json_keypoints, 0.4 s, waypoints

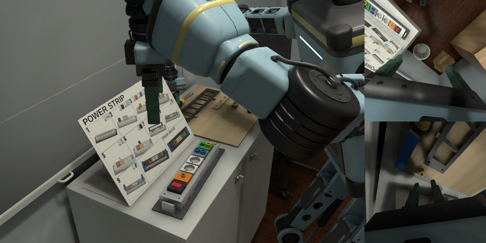R 502 -394 86, -7 26 -96, -97 -24 0, 28. L 509 263 459, 0 0 -100, 0 100 0, 110. Base. Camera 457 838 753, 1 -86 -51, -100 1 -2
{"right": {"points": [510.0, -425.1, 201.4, 525.6, -388.1, 85.7, 478.5, -399.8, 85.8]}, "left": {"points": [508.5, 263.6, 579.0, 508.9, 328.2, 458.8, 508.9, 198.2, 459.2]}, "base": [0.0, 0.0, 0.000]}

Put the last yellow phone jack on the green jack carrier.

{"right": {"points": [516.3, -424.7, 147.1, 532.9, -388.1, 31.5, 485.5, -398.5, 31.6]}, "left": {"points": [508.3, 263.6, 579.0, 508.6, 328.2, 458.8, 508.6, 198.2, 459.3]}, "base": [-0.1, 0.0, 0.000]}
